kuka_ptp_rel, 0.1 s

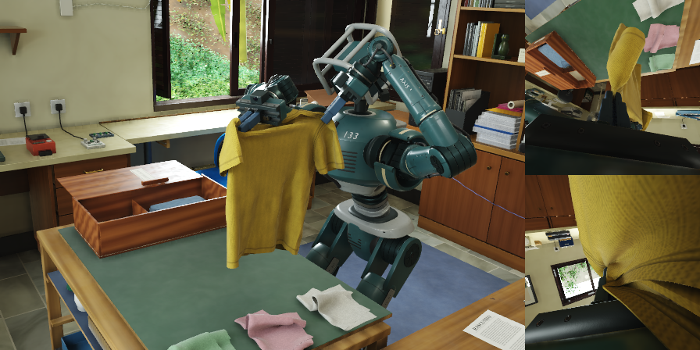R joints 116 -10 -85 58 54 -56 60, 612 192 484, 88 39 -29, -40 91 0, 3. L joints 120 55 -55 110 112 -105 33, 357 199 483, 50 -33 -80, 57 82 1, 3. Torso joints 344. Base. Camera 1245 1151 764, -56 -76 -32, -81 58 3

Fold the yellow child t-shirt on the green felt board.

R: PTP_REL {A1 -0.42, A2 -2.94, A3 0.08, A4 -3.44, A5 -1.01, A6 1.21, A7 0.15}
R: GRIP(3.0)
L: PTP_REL {A1 -0.94, A2 2.72, A3 0.86, A4 0.14, A5 -0.09, A6 -0.14, A7 -2.39}
L: GRIP(3.0)
